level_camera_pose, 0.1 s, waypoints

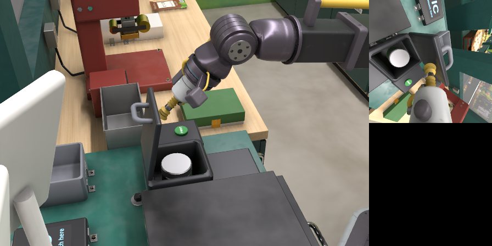R -56 480 642, -67 74 -8, -74 -67 -8, 40. Camera 696, -2 61 79, 100 3 0
R486620410433574492426433492040

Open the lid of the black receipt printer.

R482621410449585492416448487040
